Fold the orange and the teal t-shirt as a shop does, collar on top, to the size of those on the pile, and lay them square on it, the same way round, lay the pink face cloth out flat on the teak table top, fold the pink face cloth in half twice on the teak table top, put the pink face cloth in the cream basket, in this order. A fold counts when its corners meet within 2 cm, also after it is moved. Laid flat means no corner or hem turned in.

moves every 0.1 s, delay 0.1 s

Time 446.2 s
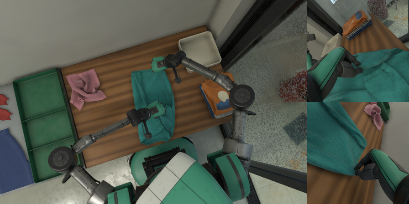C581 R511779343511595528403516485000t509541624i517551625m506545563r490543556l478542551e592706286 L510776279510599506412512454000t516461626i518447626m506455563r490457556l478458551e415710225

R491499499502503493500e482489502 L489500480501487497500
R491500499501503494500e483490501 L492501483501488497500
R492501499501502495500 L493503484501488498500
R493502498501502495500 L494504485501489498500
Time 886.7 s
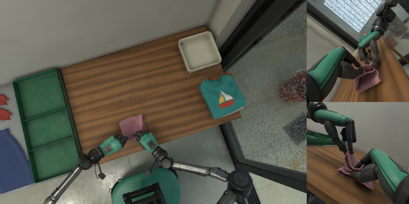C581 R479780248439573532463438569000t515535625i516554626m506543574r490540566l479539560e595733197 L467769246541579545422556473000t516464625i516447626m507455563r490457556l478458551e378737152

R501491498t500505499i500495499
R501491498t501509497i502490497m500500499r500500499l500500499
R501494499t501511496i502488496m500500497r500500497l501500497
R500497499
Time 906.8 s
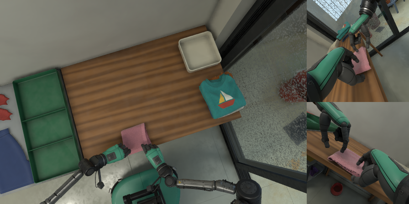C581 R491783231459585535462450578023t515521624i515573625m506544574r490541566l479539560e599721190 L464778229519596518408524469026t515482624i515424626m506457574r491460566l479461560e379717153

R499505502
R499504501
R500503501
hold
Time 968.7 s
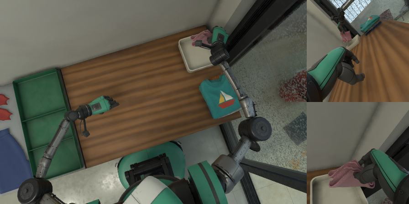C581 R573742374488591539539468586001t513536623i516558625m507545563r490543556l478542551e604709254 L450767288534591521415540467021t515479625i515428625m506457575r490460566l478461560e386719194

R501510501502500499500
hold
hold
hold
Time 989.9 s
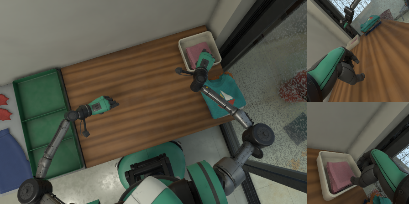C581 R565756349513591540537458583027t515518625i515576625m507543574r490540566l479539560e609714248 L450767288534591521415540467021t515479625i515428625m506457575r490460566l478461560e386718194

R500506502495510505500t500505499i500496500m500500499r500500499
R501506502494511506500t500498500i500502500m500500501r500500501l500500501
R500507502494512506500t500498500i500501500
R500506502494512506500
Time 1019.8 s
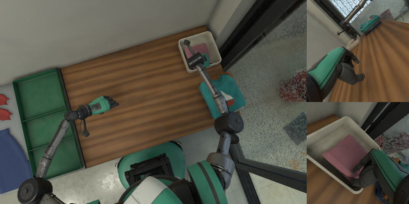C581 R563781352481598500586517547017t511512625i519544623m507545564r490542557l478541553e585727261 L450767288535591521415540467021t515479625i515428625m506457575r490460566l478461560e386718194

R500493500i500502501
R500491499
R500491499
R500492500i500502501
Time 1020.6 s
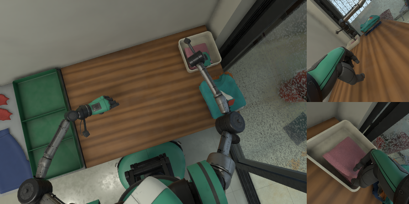C581 R563777352481598500586517547018t511513625i519548625m507545564r490542557l478541553e586725261 L450767288535591521415540467021t515479625i515428625m506457575r490460566l478461560e386718194

hold
R498499499500500499500t504518499i498509501m500499509r500498508l501498506
R497498498499500497500t504516499i497517501
R496498497499500496500t503512499i497516500m500499508
R496498497498499496500l500500502
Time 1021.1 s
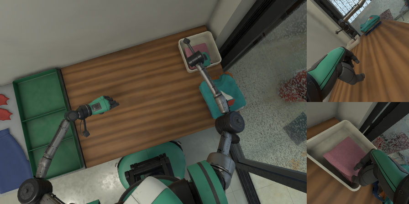C581 R563777352482598499587516547009t514525625i517555627m507544571r490540563l479539557e585725261 L450767288534591521415540467021t515479625i515428625m506457575r490460566l478461560e386718194

R495498497498499495500r500500501
R495498497498499495500i499501500r500500501l500500501
R495498497499500496500
R497498497499500497500
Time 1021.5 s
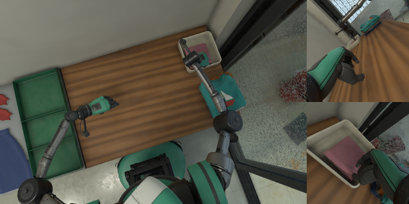C581 R561776350489599497587512548011t515529624i516565625m507543574r490540566l479539559e583725263 L450767288534591521415540467021t515479625i515428625m506457575r490460566l478461560e386718194

hold
hold
R500500500
hold
hold
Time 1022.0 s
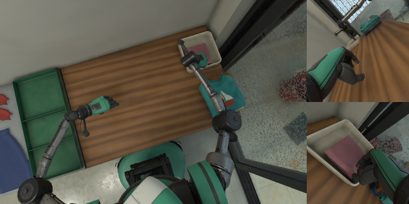C581 R561776350491600496587510548011t515529624i515565625m507543574r490540566l479539560e583725263 L450767288535591521415540467021t515479625i515428625m506457575r490460566l478461560e386718194

R500501500500500499500t500498500i500502500
R500503500
R500504500501500499500
R500505500501500499500
R501505500501500498500
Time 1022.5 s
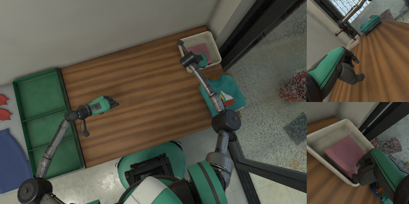C581 R561777350492600496587508548013t515527624i515566625m507543574r490540566l479539560e582726263 L450767288535591521415540467021t515479625i515428625m506457575r490460566l478461560e386718194

R501506500501500498500
R500506500501500498500
R500506500
R501504500501500499500
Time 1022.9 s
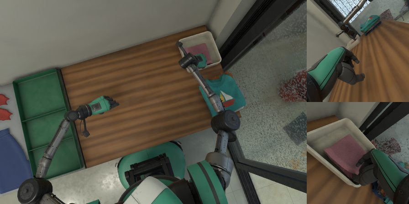C581 R561779350495600497588506548013t515527624i515566625m507543574r490540566l479539560e582727263 L450767288534591521415540467021t515479625i515428625m506457575r490460566l478461560e386718194

R501503500
hold
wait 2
Rt501505500i500496500
hold
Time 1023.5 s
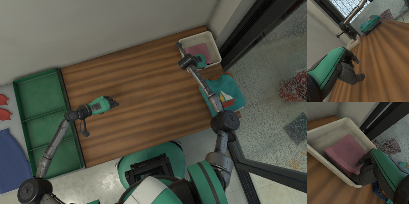C581 R561781350496600498588505548013t515527624i515566625m507543574r490540566l479539560e581727263 L450767288535591521415540467021t515479625i515428625m506457575r490460566l478461560e386718194

Rt500505500i500496500
Rt500504500i500495500
Rt500504500
Rt500504500i501495500
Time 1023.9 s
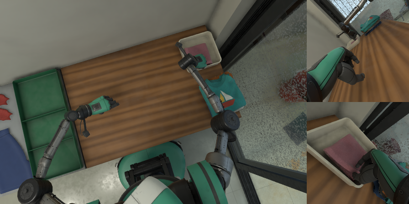C581 R561781350496600498588505548005t515532624i515562625m507543574r490540566l479539560e581727263 L450767288535591521415540467021t515479625i515428625m506457575r490460566l478461560e386718194

Rt500504500i501495500
Rt500504500i501495500
Rt500504500i501494500
Rt500505500i501494500
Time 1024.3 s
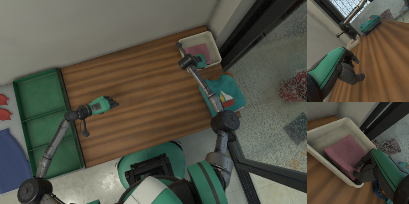C581 R561781350496600498588505548000t515537625i516557626m507543574r490540566l479539560e581727263 L450767288535591521415540467021t515479625i515428625m506457575r490460566l478461560e386718194

Rt500506500i501493499
Rt500508500i501492498
Rt500507498i500493498
Rt500511496i501488496m500500498r500500498l500500498
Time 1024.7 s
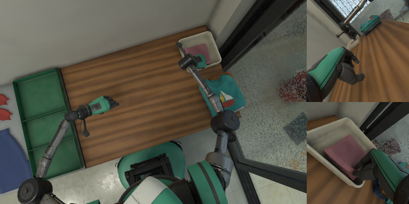C581 R561781350496600498588505548000t515537626i517555627m507543574r490540566l479539560e581727263 L450767288535591521415540467021t515479625i515428625m506457575r490460566l478461560e386718194

Rt501512496i502486496m500500497r500500497l501500497
R499499499t501513496m500500497
Rm500500497r500500497l501501497
Rm500500497r500500497
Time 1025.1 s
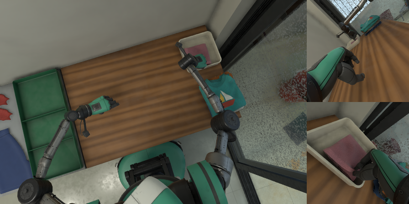C581 R561781350496600498588505548000t515536626i516553626m507543571r490540563l479539557e581727263 L450767288535591521415540467021t515479625i515428625m506457575r490460566l478461560e386718194

Rm500500497l500500498
Rm500500497r500500497l500500498
Rm500500497
Rm500500497r500501498l500501498
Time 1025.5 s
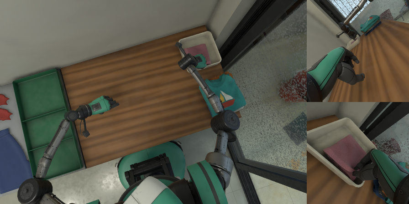C581 R561780350496600498588505548000t515536626i516553626m507544568r490540560l479540554e581727263 L450767288535591521415540467021t515479625i515428625m506457575r490460566l478461560e386718194

R499499500m500501498
Rr500501499l500501499
Rr500501499
hold
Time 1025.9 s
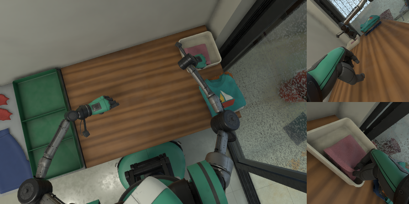C581 R560780350496600498588505548000t515536626i516553626m507544565r490541558l478541552e581727263 L450767288535591521415540467021t515479625i515428625m506457575r490460566l478461560e386718194

Rr499501499
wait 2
R500501499
R500502499
R500503500
R501503500
hold
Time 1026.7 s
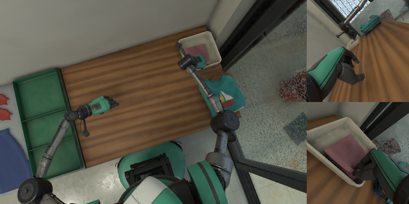C581 R560781350496600498588505548000t515536626i516553626m507544565r490542557l478541552e581727262 L450767288535591521415540467021t515479625i515428625m506457575r490460566l478461560e386718194

R501501501500499499500
hold
R501501502500498500500
R502500503
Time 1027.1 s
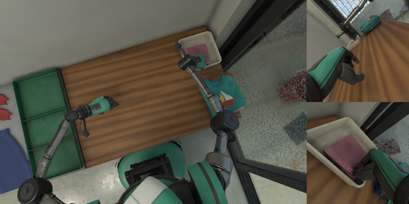C581 R561782350497600498587504549000t515536626i516553626m507544565r490542557l478541552e581727263 L450767288535591521415540467021t515479625i515428625m506457575r490460566l478461560e386718194

R504500504500498500500
R504500505500498500500
R505500506500498500500
R505500506500498500500
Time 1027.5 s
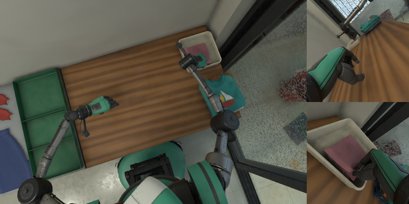C581 R562782352496600498586504551000t515536626i516553626m507544565r490542557l478541552e581727263 L450767288535591521415540467021t515479625i515428625m506457575r490460566l478461560e386718194

R505500506
R505500506500498500500
R505500506
R504500505
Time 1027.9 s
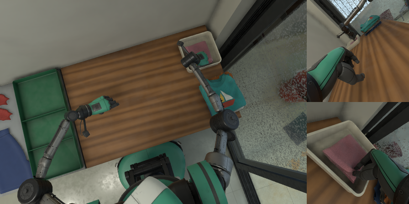C581 R564782354496600498585504553000t515536626i516553626m507544565r490542557l478541552e580726263 L450767288535591521415540467021t515479625i515428625m506457575r490460566l478461560e386718194

R503501505500499500500
hold
R501500501
hold
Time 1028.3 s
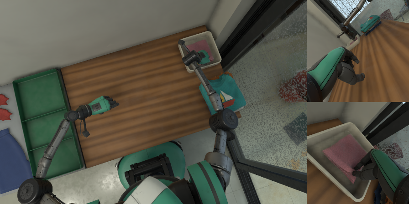C581 R565782356496600497584504554000t515536626i516553626m507544565r490542557l478541552e579726264 L450767288535591521415540467021t515479625i515428625m506457575r490460566l478461560e386718194

hold
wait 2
R501499500500500502500
R501497500499500504500
R501496500498500505500
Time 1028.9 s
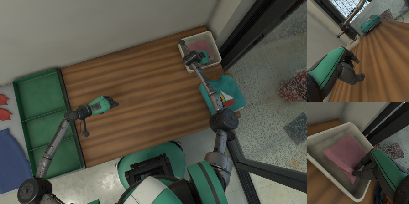C581 R565781356495600497584506554000t515536626i516553626m507544565r490542557l478541552e580726264 L450767288535591521415540467021t515479625i515428625m506457575r490460566l478461560e386718194

R500495499498500506500
R501495499498501507500e506495501
R501495500497501508500
R502495501496501510500
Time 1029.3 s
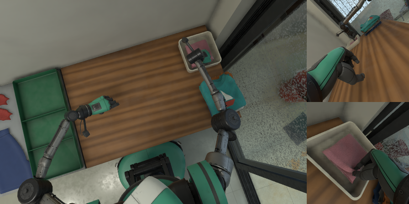C581 R565780356486599495583515553000t515536626i517553626m507544565r490542557l478541552e581725264 L450767288535591521415540467021t515479625i515428625m506457575r490460566l478461560e386718194

R501495501495500511500
R502496500495500511500
R502496501495500510500
R502496501495500510500
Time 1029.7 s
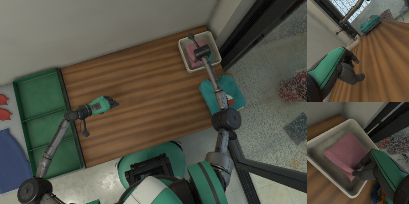C581 R565778356472595488580530552000t515535626i517552626m507544565r490542557l478541552e581723265 L450767288534591521415540467021t515479625i515428625m506457575r490460566l478461560e386718194

R502497501495500510500
R503498501495501509500
R503498501496501508500
R502499501496500506500
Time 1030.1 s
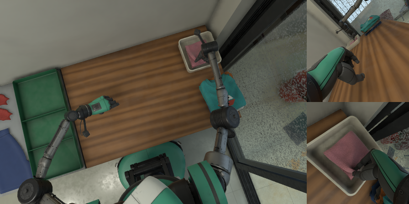C581 R566777356460590482576544549000t515535626i517552626m507544565r490542557l478541552e579720267 L450767288534591521415540467021t515479625i515428625m506457575r490460566l478461560e386718194

R501499501497500505500
hold
hold
hold
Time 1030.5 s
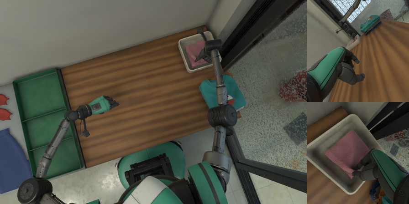C581 R566776356454587479573550547000t515535626i517552626m507544565r490542557l478541552e576718269 L450767288535591521415540467021t515479625i515428625m506457575r490460566l478461560e386718194

Rt499499500i500502501
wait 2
Rt500499500
hold
Rt500499500
hold
Rt499499500
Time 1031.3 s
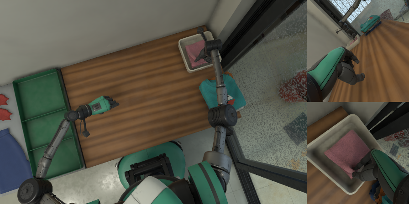C581 R566776356455587479573550547002t515531627i517553626m507544565r490542557l478541552e576718269 L450767288535591521415540467021t515479625i515428625m506457575r490460566l478461560e386718194

hold
hold
Rt500499500
hold
hold
Rt500499500
hold
hold
Rt500499499
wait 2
Rt499497500
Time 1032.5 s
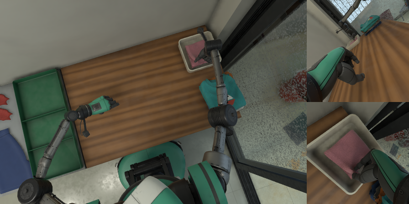C581 R566776356455587479573550547005t514529626i517553626m507544565r490542557l478541552e576718269 L450767288535591521415540467021t515479625i515428625m506457575r490460566l478461560e386718194

Rt499496500
Rt499496500
Rt499496500
Rt499495500
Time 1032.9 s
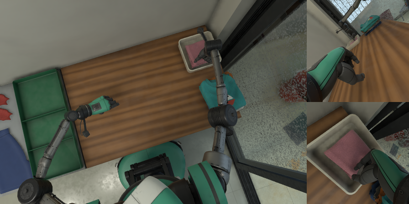C581 R566776356455587479573550547009t513525626i517552626m507544565r490542557l478541552e576718269 L450767288535591521415540467021t515479625i515428625m506457575r490460566l478461560e386718194

Rt499495500
Rt502512499i499505500m500499509r501498508l501498507
R500496500501498499500t502508499i498512500
R500493500501496497500t502501498i498519500r500499506
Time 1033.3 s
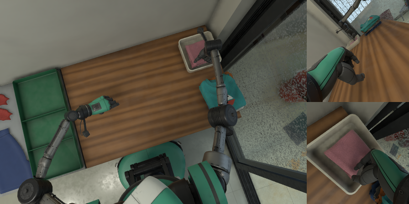C581 R566776356455587479573550547007t514527626i517553626m507543570r490540561l479540556e576718269 L450767288535591521415540467021t515479625i515428625m506457575r490460566l478461560e386718194

R500490499502495495500t501489499i499521499r500500502
R499488499502494494500t500484500i499519499r500500501l500500501
R499486498503493493500t500484500i500515499r500500501
R499485499503492492500
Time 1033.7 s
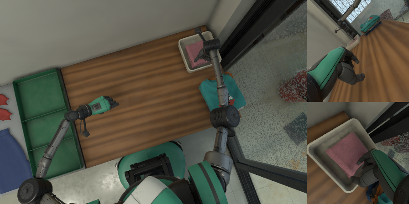C581 R566772356463590478573543554029t515517625i515578626m507543574r490540565l479539559e578719268 L450767288535591521415540467021t515479625i515428625m506457575r490460566l478461560e386718194

R499485498503491491500
R499484498504491491500
R500483497507489492500
R501484496509487494500
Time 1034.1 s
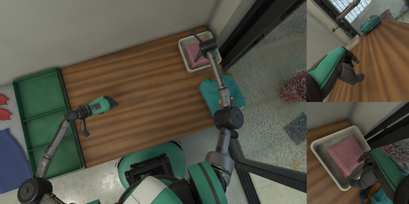C581 R566766355477595480570531565040t515509624i515584625m507543574r490540566l479539560e582718266 L450767288535591521415540467021t515479625i515428625m506457575r490460566l478461560e386718194

R502484495510485495500
R502483494511485495500
R503483493511485494500
R504484492511485494500e530492481
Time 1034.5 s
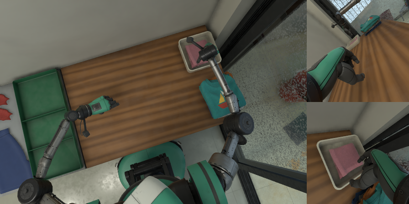C581 R568760354488599491557514581040t515509624i515584625m507543574r490540566l479539560e592719260 L450767288535591521415540467021t515479625i515428625m506457575r490460566l478461560e386719194

R504485492511485495500
R505485491511485495500
R505486490510485495500
R506487490510486495500
